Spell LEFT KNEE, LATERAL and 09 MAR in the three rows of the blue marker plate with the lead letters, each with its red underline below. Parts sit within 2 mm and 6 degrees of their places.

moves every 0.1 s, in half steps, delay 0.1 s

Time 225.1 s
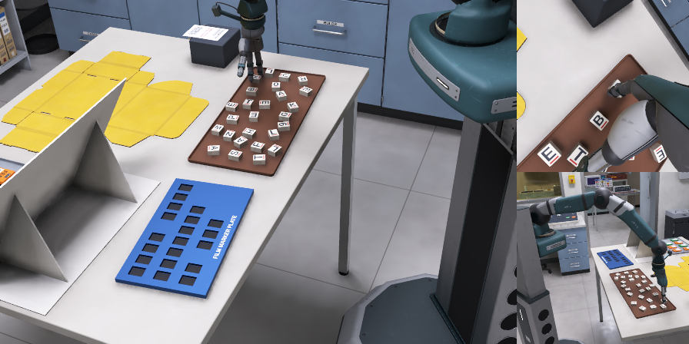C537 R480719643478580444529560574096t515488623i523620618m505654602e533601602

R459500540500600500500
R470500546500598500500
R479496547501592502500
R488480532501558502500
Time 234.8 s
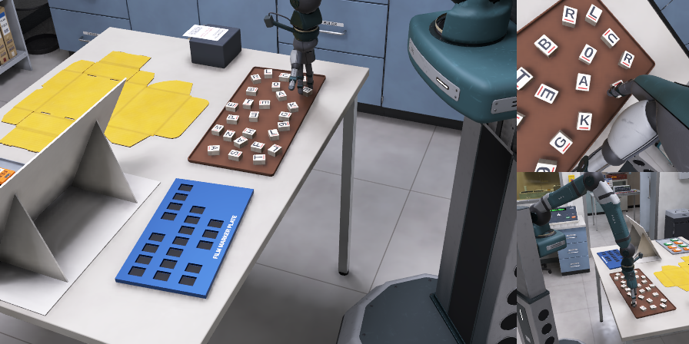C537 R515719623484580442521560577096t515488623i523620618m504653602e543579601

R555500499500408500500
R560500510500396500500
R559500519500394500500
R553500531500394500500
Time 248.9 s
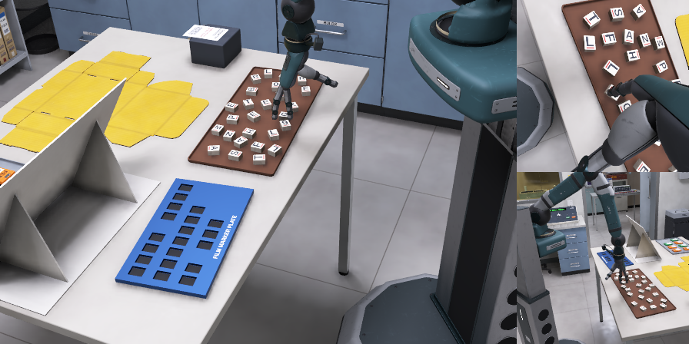C537 R522713601560580505420560493096t515488623i523620618m504653602e536571587

R426492435500552500500
R414498427500556500500
R415504429500554500500
R431508444500544500500
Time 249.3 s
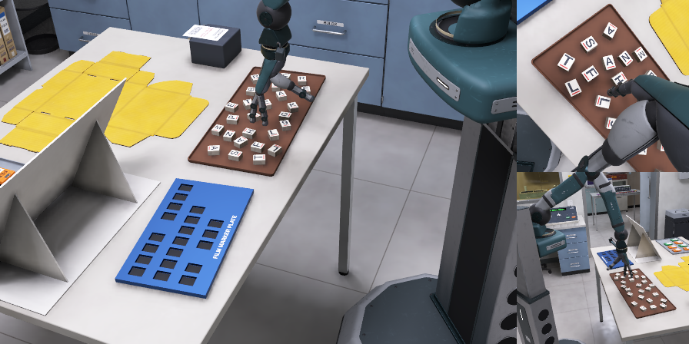C537 R508712588558580485423560519096t515488623i523620618m504653602e529571577

R452510462500530500500
R477508482
R493502494500504500500
hold
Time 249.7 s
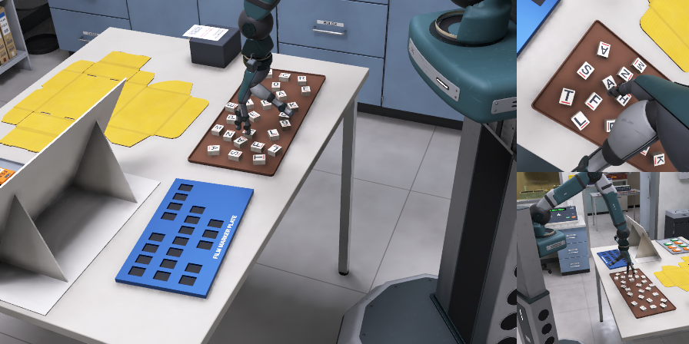C537 R497714578554580472429560537096t515488623i523620618m504653602e524574571

hold
hold
hold
R494506487
R489514476
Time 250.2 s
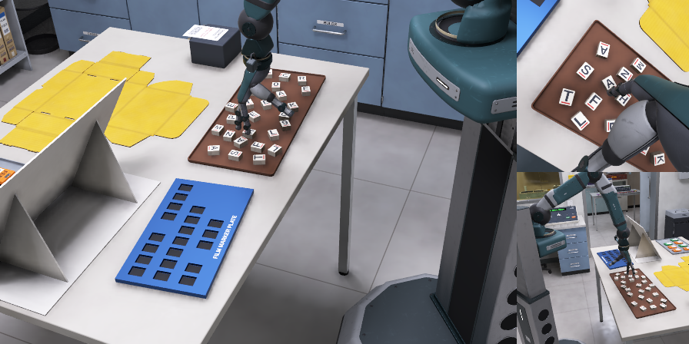C537 R497714578554580472429560537096t515488623i523620618m504653602e524574571

R490524483
R494530492501504502500
R494522492501518502500
R487508482500538500500
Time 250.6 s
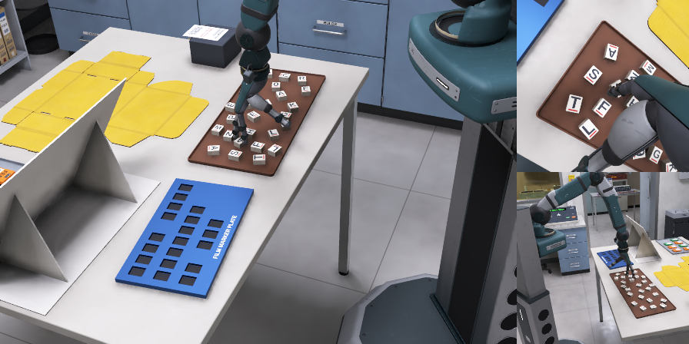C537 R495718575553580472430560538096t515488623i523620618m504653602e521578570

R475500470500566500500
R462498465500586500500
R453500469500596500500
R448500473500598500500
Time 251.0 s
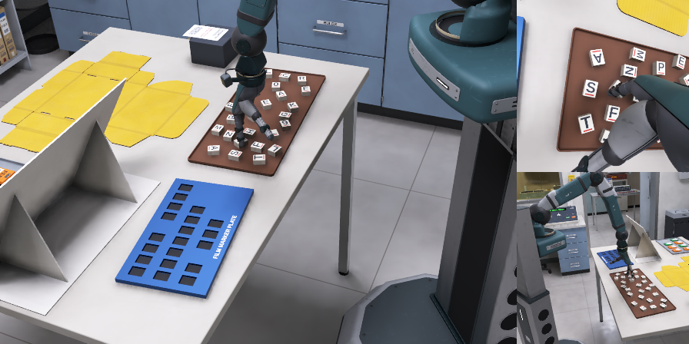C537 R488719567531580448459560569096t515488623i523620618m504653602e520578567

R448500482500598500500
R446500492500598500500
R445500505500600500500
R447500513501598502500
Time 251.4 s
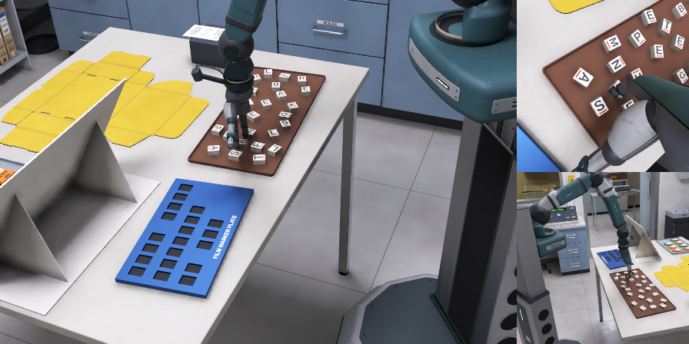C537 R474719564488580441517560578096t515488623i523620618m504653602e517580562

R453500523501598502500
R462496528500592500500
R476478520500558500500
R494464507500518500500
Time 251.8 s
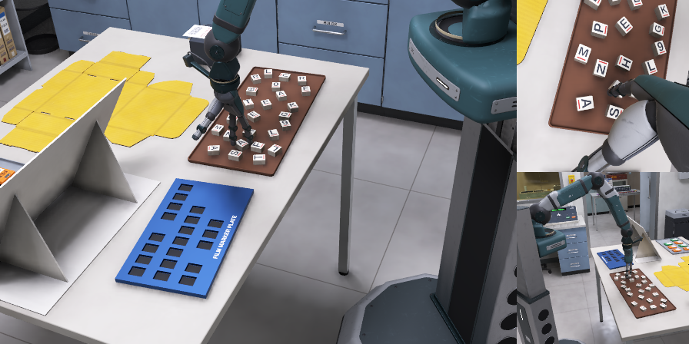C537 R464719570454580462562560550096t515488623i523620618m504653602e516583561

R514466492500488500500
R533480481500468500500
R553488472500448500500
R570492466500432500500
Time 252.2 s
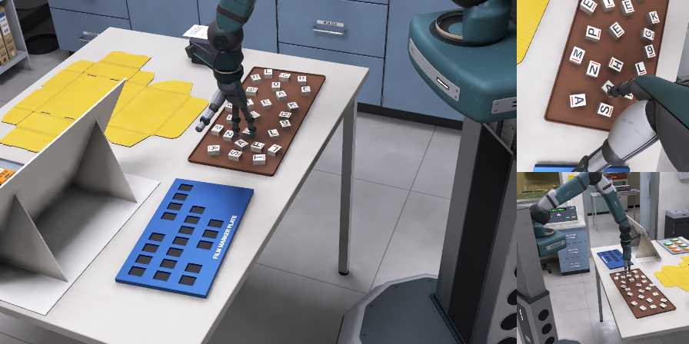C537 R468713567459580456555560558096t515488623i523620618m504653602e518577560

R577498467500428500500
R575504472500434500500
R557508481500450500500
R539510489500466500500
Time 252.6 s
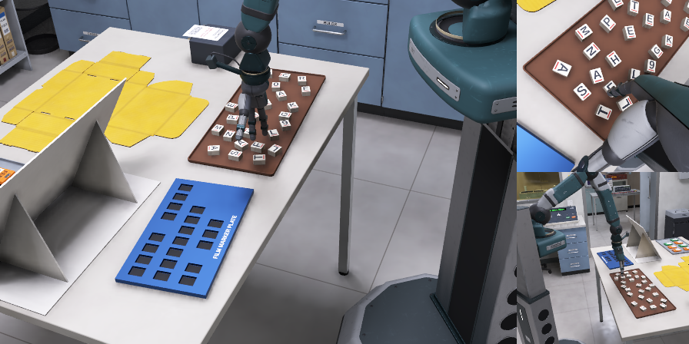C537 R485713560484580442520560577096t515488623i523620618m504653602e522571559

R520506495
R506502499499496498500
hold
R498500501500500500500
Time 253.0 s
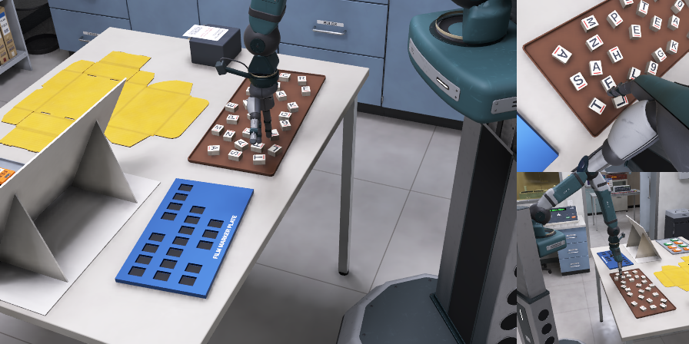C537 R489714559491580440512560579096t515488623i523620618m504653602e522571560

R496502500
R486506502
R475512503
R481524502
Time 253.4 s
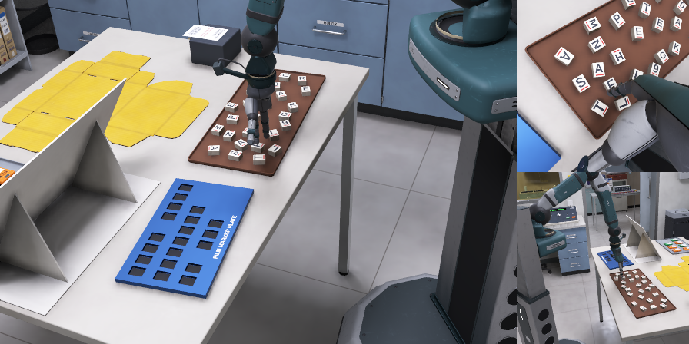C537 R487715559491580441512560579096t515488623i523620618m504653602e522572560

R492530501500502500500
R488520503500518500500
R479506507500538500500
R467502515500564500500
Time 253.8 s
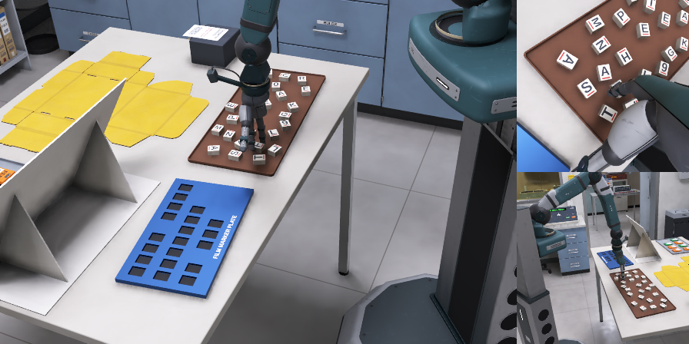C537 R484719560486580442519560577096t515488623i523620618m504653602e519577560

R458500523500584500500
R458500532500592500500
R464496536500588500500
R478480525500556500500
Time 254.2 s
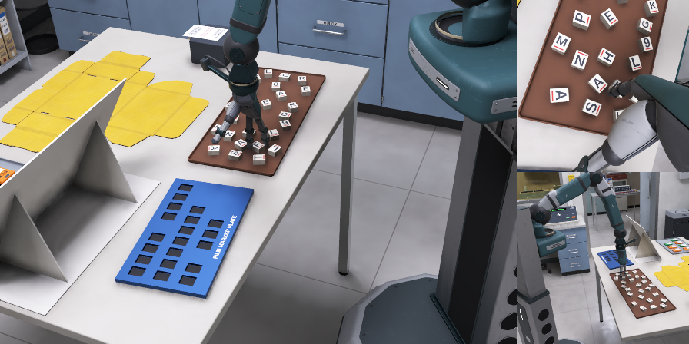C537 R474719566455580461561560552096t515488623i523620618m504653602e517579560

R493464508501516502500
R497466493501482502500
R494478481500458500500
R490488474500434500500
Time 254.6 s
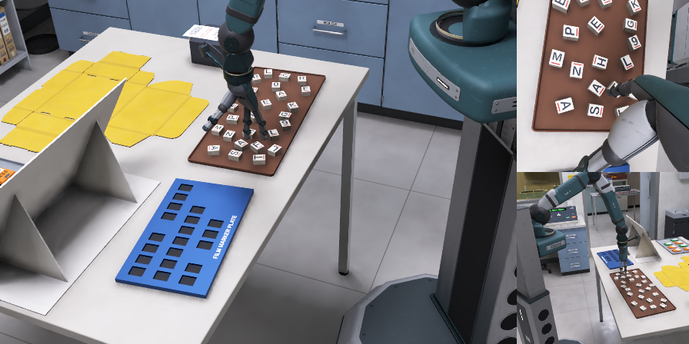C537 R472713567452580464563560548096t515488623i523620618m504653602e519575560

R489492470500416500500
R494496472500404500500
R497500479500402500500
R497502488500406500500
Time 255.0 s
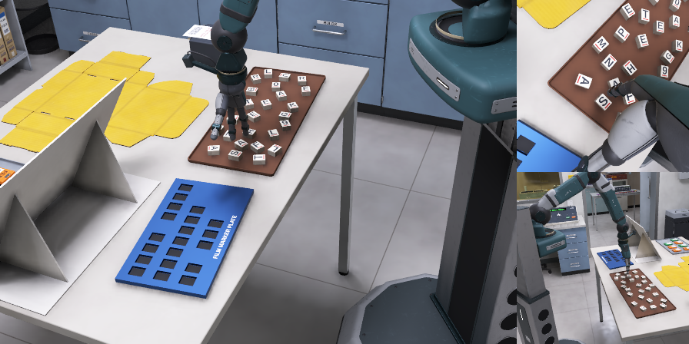C537 R471712560484580442522560577096t515488623i523620618m504653602e519575558

R498506496500416500500
R499508503500438500500
R500510504500458500500
R501506502500478500500
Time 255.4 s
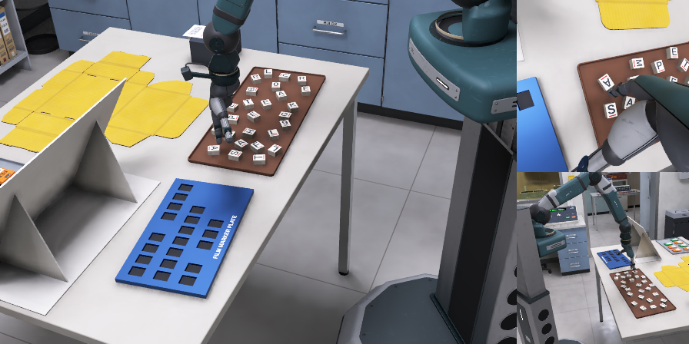C537 R472713560514580442481560578096t515488623i523620618m504653602e518578559

hold
R500500500
hold
R497502499
R487506495
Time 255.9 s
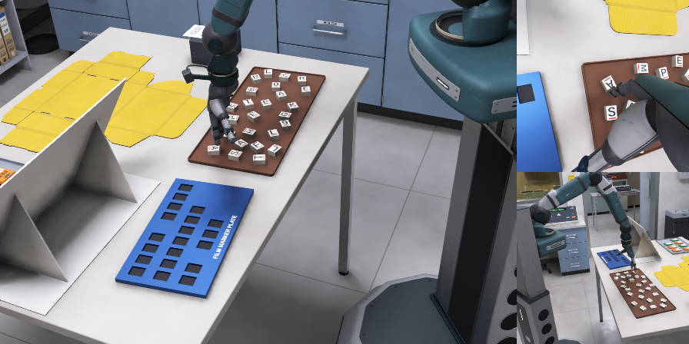C537 R472714560520580443473560575096t515488623i523620618m504653602e517579559

R476512491
R481524493
R495530498500498500500
R509520505500482500500
